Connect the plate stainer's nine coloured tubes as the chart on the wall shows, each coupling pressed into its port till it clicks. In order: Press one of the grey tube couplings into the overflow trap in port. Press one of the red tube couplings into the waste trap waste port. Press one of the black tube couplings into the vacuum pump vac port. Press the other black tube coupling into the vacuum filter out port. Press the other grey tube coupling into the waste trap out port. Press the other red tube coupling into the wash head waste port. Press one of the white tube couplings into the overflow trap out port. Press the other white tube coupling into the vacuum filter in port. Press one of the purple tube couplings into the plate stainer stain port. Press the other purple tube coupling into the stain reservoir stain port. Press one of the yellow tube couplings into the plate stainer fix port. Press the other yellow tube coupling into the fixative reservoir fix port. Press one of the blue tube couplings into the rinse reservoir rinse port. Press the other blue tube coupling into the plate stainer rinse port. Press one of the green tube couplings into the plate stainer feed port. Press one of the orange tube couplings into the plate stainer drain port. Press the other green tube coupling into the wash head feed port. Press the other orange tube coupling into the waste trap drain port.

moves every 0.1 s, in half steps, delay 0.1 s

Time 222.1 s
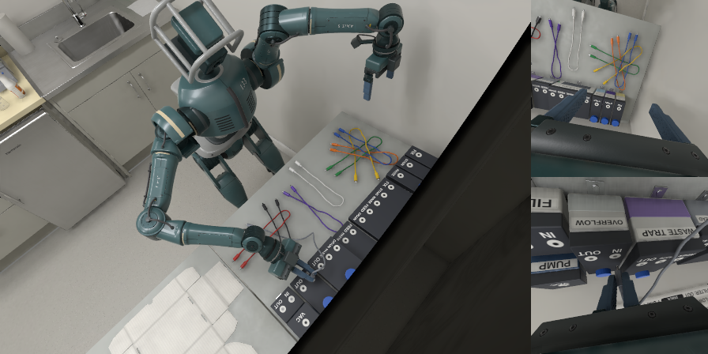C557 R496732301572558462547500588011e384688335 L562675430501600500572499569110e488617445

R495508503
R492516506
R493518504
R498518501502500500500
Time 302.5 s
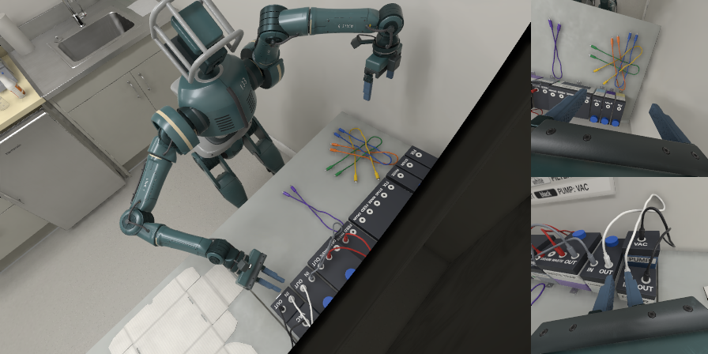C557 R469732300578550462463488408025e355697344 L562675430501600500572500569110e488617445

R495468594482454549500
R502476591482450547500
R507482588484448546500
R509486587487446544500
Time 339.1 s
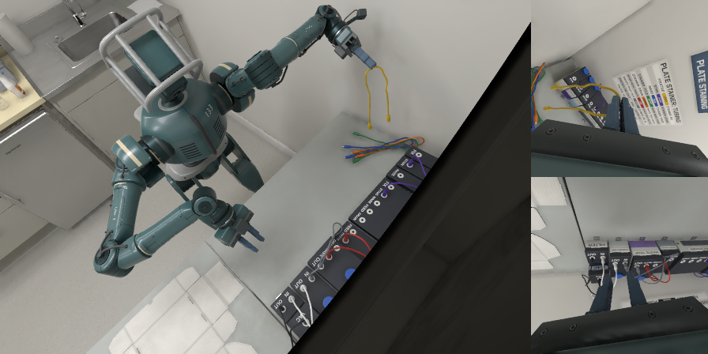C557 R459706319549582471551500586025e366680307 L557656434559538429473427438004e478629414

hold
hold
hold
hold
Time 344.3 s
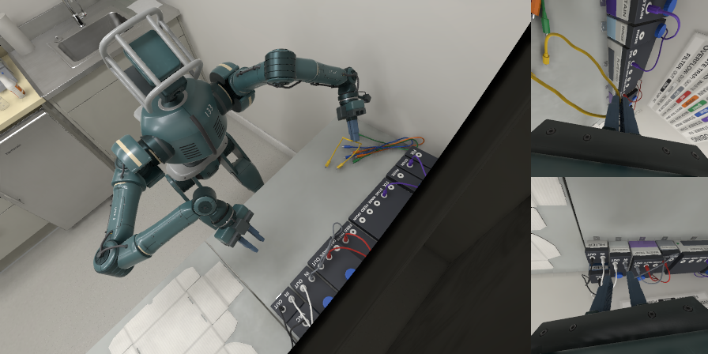C557 R459706319549582471551500586025e366680307 L546717407510563423543428446004e490636418

L546590464508452518500e502562457
L541594469506452516500e498570452
L534598473505454514500e492580449
L528602478503458511500e494582457
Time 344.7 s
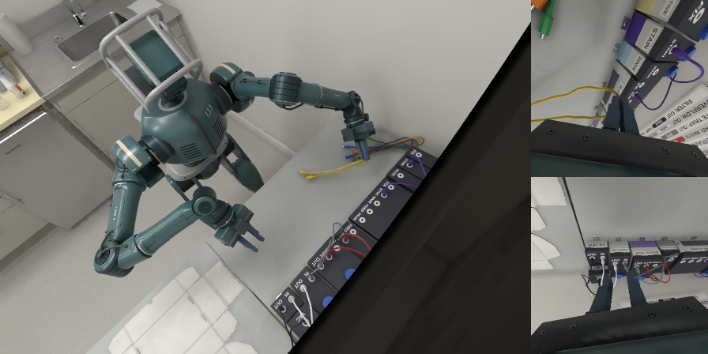C557 R459706319549582471551500586025e366680307 L555736400525569432568437461004e491651409

L521604483501466511500e500582469
L517600488502474509500e500586475
L512582495500484506500e500574484
L505560497500492502521e505554495
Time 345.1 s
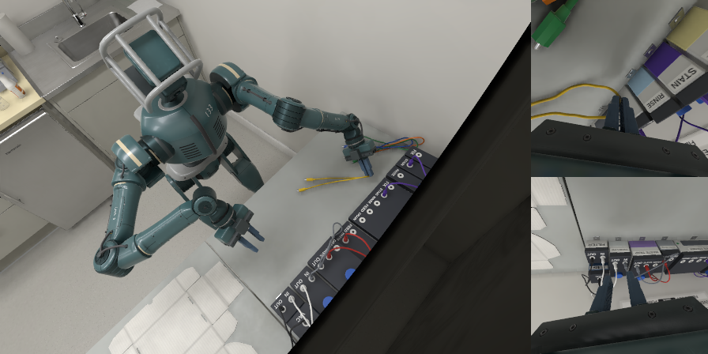C557 R460706319549582471551500586025e366680307 L558756397532571438578443475004e491668404

L502530500e506524501
L500508502e500502500
L496488507
L490478516
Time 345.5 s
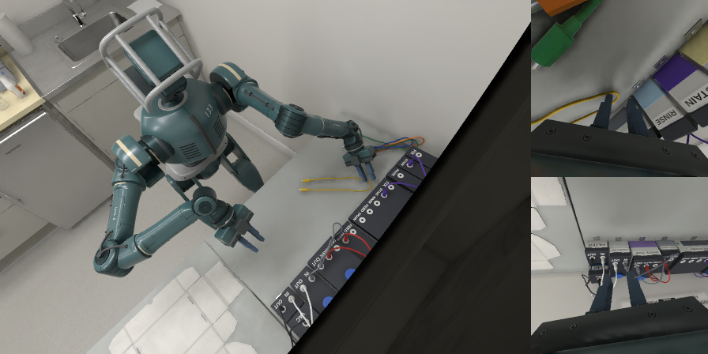C557 R459706319549582471551500586025e366680307 L558760397533571438578443476025e492670404

L485456527
L481434536
L480414540
L481412536
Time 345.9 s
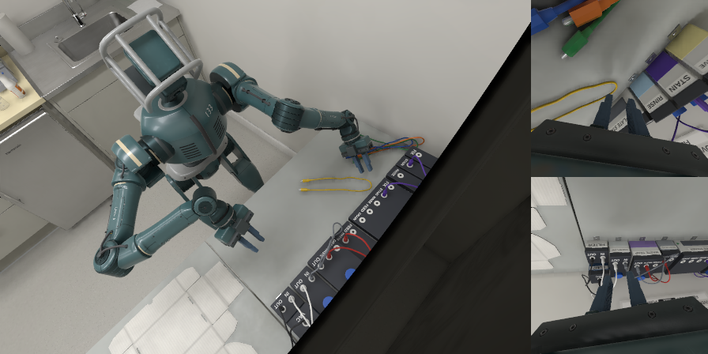C557 R459706319549582471551500586025e366680307 L555747404533571438578442476025e489661404

L488440522
L496478509
hold
L500502500
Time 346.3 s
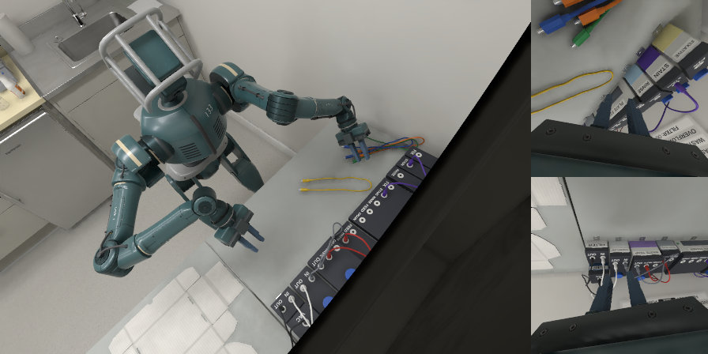C557 R459706319549582471551500586025e366680307 L553739407533571438578442476025e487656404

L498496500
L496480499499498504500
L490464500500494510500
L482460498500488525500
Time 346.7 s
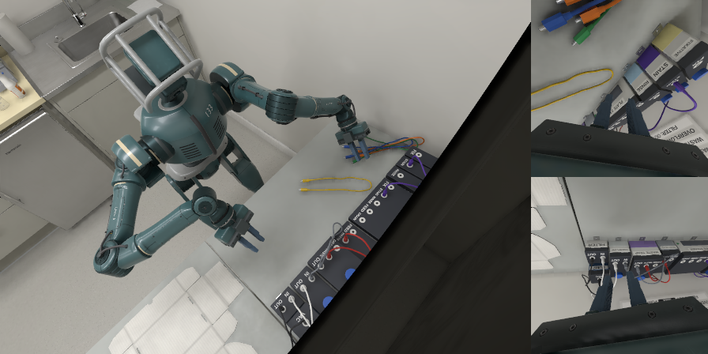C557 R460706319549582471551500586025e366680307 L552736407532572438580445478025e486653404

L474466498501482537500
L469476499501478546500
L467484500502476548500
L468488498503474546500
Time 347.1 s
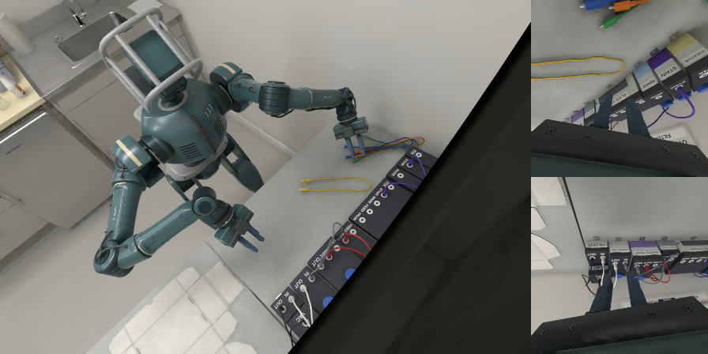C557 R459706319549582471551500586025e366680307 L546730407518580442595472491025e482646405

L466492498505474547500
L463496499507472545500
L465500499511472546500
L463502499513470547500
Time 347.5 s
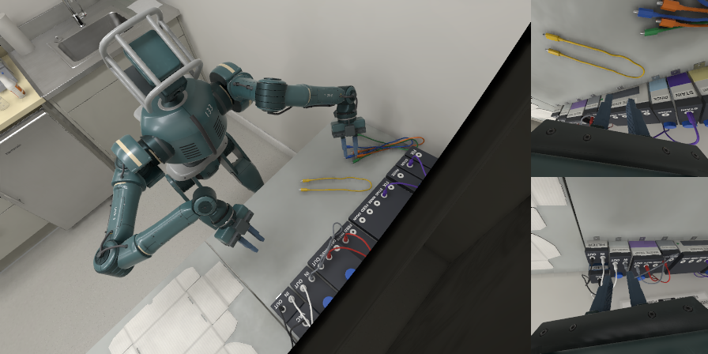C557 R459706319549582471551500586025e366680307 L539729406502586449599504510025e480644405

L461504498515468547500
L461506498517468546500
L461508498520468544500
L459510498522466543500
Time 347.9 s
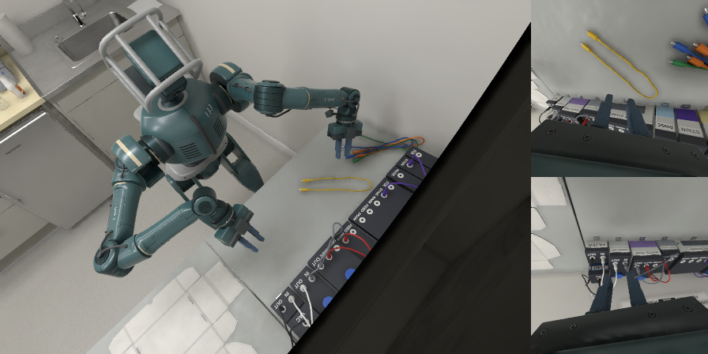C557 R459706319549582471551500586025e366680307 L531730406484589458588532534025e479646403

L457512499526466544500
L457514499528466544500
L459516500531464543500
L457518498535464540500e499524489
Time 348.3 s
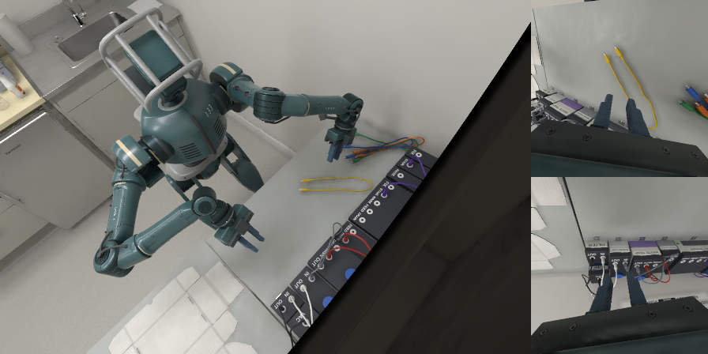C557 R459706319549582471551500586025e366680307 L522733406465588469564547561025e478650401

L455520499538464538500e499526489
L455524499540464537500
L457528499543466535500
L457532499547466535500
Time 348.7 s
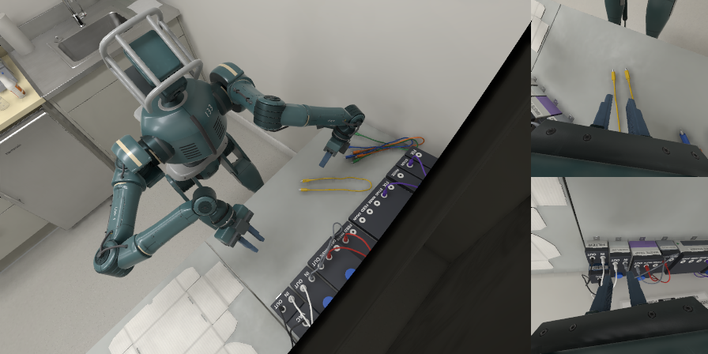C557 R459706319549582471551500586025e366680307 L512738406448583482533539586025e477657398

L455536499547468533500
L455542499550470529500
L459550500549472527500
L467552500537480518500
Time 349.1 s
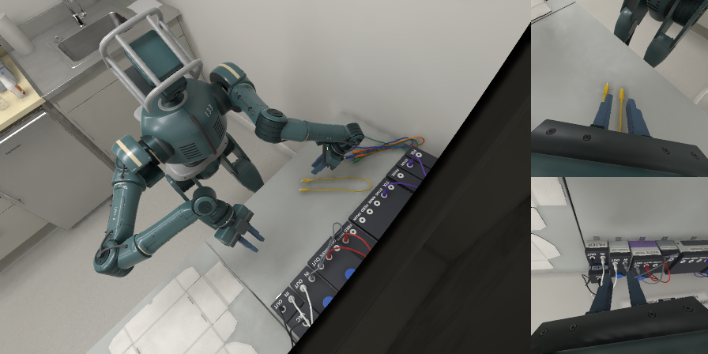C557 R459706319549582471551500586025e366680307 L503747405432574497506509599025e477668395

L477548500520488509500
L488530499509494504500
L496512501
hold
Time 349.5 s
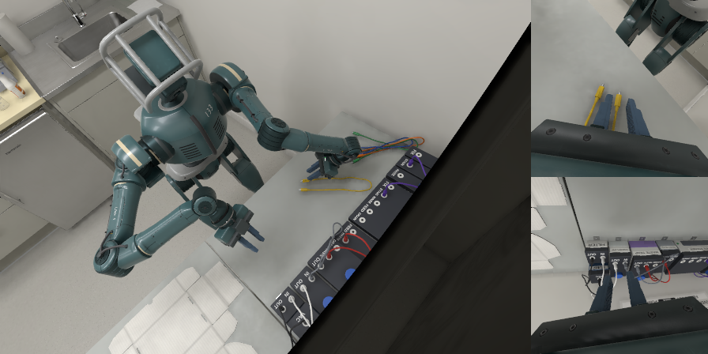C557 R459706319549582471551500586025e366680307 L500754405429570501500499600025e477674395

hold
hold
hold
L489522501e504506501
L479544501500500502500
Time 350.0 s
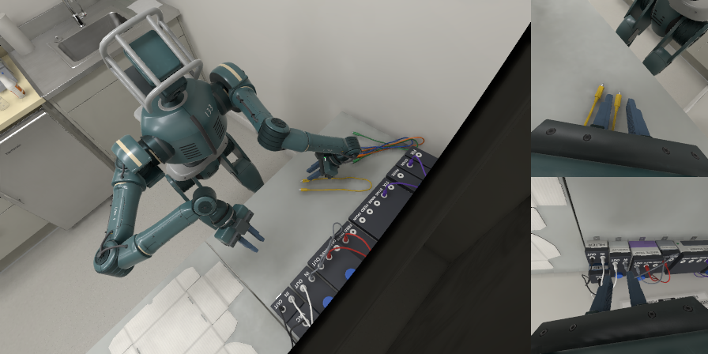C557 R459706319549582471551500586025e366680307 L500754405429571500500500600025e477674395

L481550501499498504500
L489540501
L498526501
L500514500
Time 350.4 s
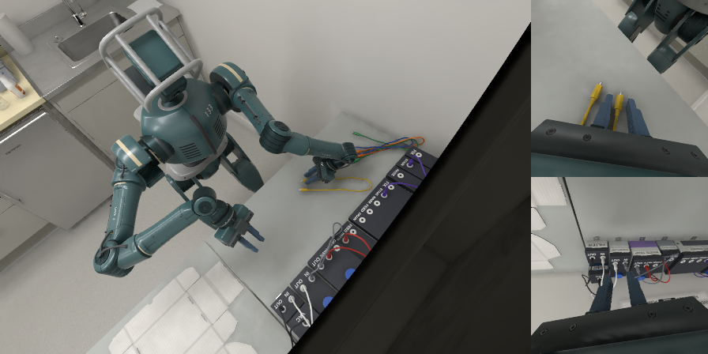C557 R459706319549582471551500586025e366680307 L496763406428569500499500600025e479679395

L500506500
hold
L500506500500500498475
hold
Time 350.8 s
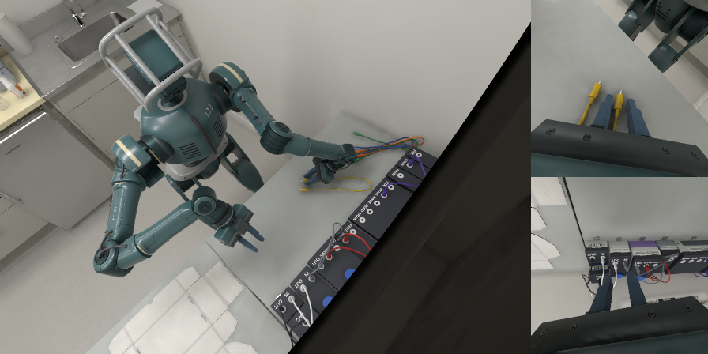C557 R459706319549582471551500586025e366680307 L497763406428569499500500600020e479679395

L500506500
hold
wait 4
L501480502
L506450508499502498500
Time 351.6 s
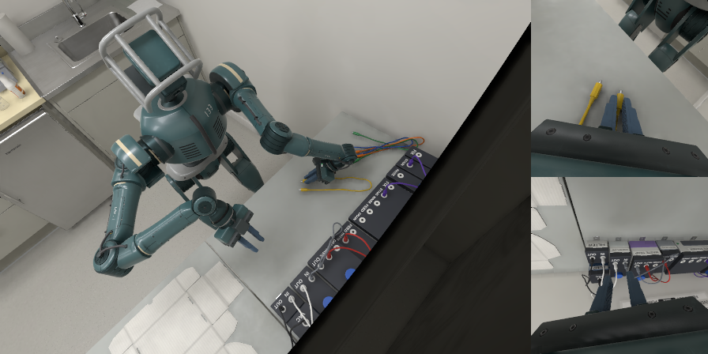C557 R459706319549582471551500586025e366680307 L497763406428569499499500600011e478678395

L520414519488504491500
L533394531475506485500
L548388539466510479500e509400521
L558392539463512474500e521388538
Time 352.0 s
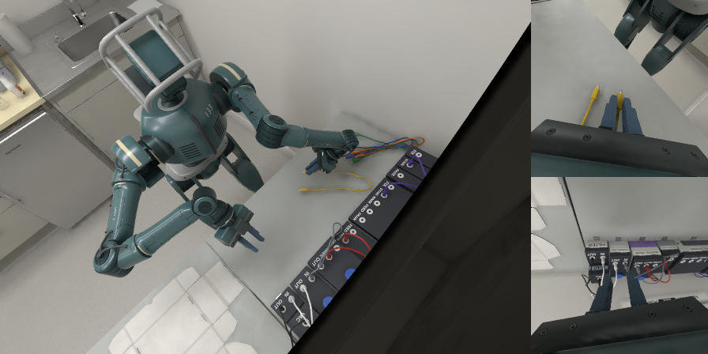C557 R459706319549582471551500586025e366680307 L502745410434575493503512599011e477662396

L571400538461516467500e523394547
L580406533456520462500
L587418522455522456500
L591430508456522452500
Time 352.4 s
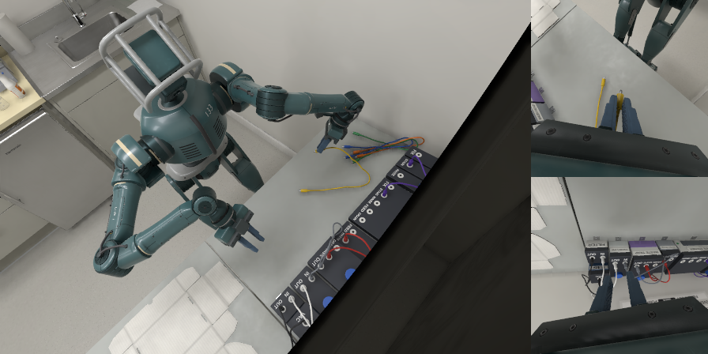C557 R459706319549582471551500586025e366680307 L517724418452584476522538590011e482643406

L593444492460524447500
L594458478463524443500
L594472462467524442500
L592486445470524441500
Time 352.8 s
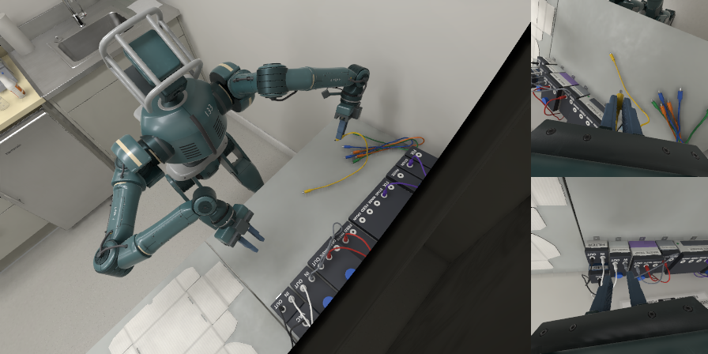C557 R459706319549582471551500586025e366680307 L536713416480588457553546571011e484636413

L590500428474524438500
L588514413479522437500
L583530401483520438500
L574544393488518441500
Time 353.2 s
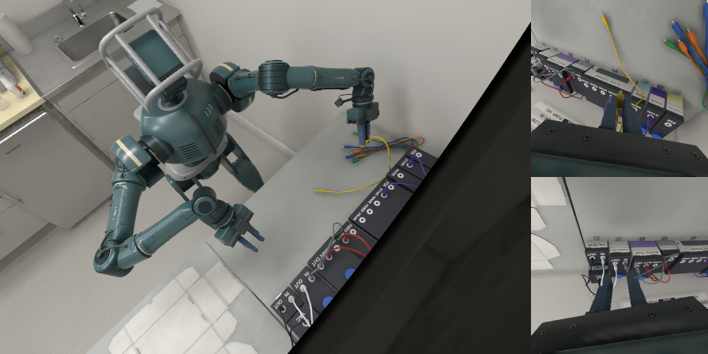C557 R459706319549582471551500586025e366680307 L555714401510582444580527553011e485639411

L564558392492514449500
L553566398494510457500
L536564422497506472500
L521556448
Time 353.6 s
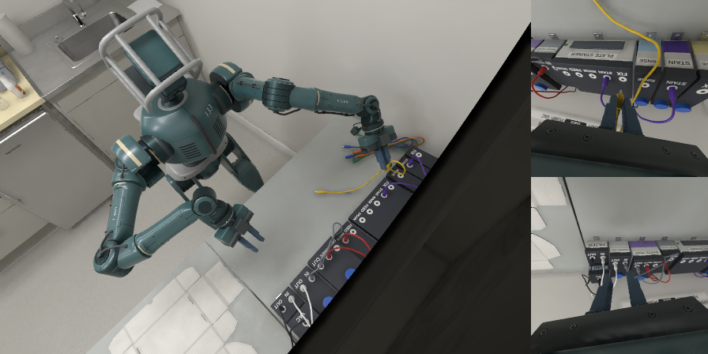C557 R459706319549582471551500586025e366680307 L568725380530572438590500544011e486651406

L508534475499500498500
hold
L498502500
hold
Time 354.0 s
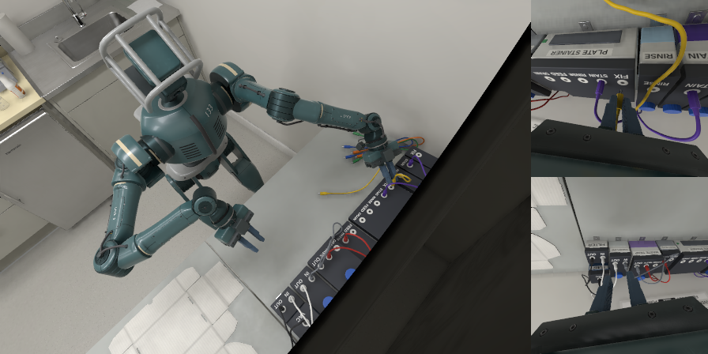C557 R459706319549582471551500586025e366680307 L570731375532571437590498544011e488655405

hold
L500508500500500502500
L501512502
L501516502
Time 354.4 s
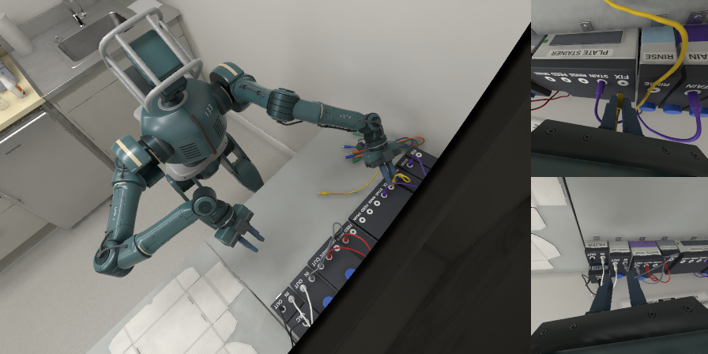C557 R459706319549582471551500586025e366680307 L570732375532571437590499544011e488655405

L500516502e500518494
L498522501502500500500e495526488
L497528503505500503500e499530489
L497536505507500504500e503526495
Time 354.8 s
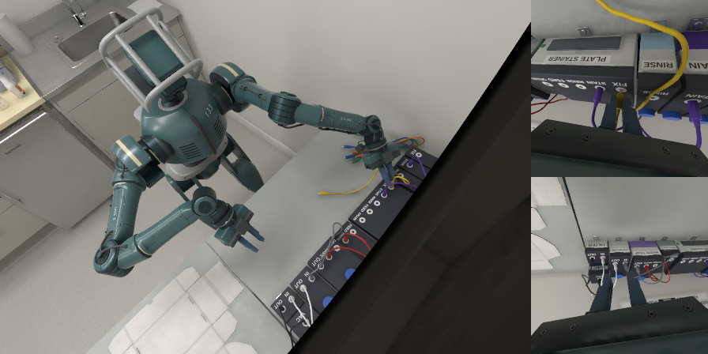C557 R459706319549582471551500586025e366680307 L570735376532571437590499544011e488659404

L496550507509500506500
L496560509511500507500
L495568511513500507500
L495564511
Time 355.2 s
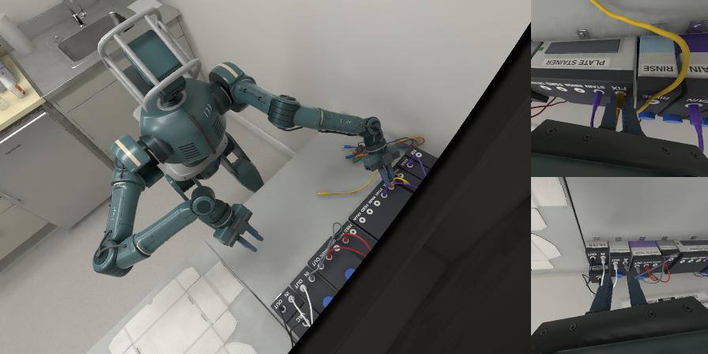C557 R459706319550582471551500586025e366680307 L570737376531571437590498543011e489661404

L496560509
L497538505506498508500
L500516502503498505500
L500504498500500502500
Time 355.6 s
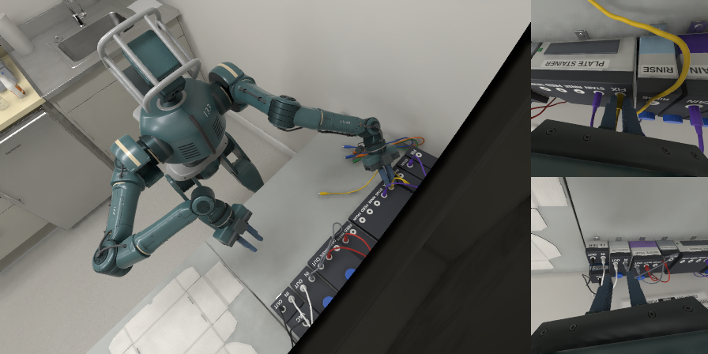C557 R459706319549582471551500586025e366680307 L570737376532571437590499544011e488661404

L501494496
L501492496498500500500
L501492496498500500500
hold
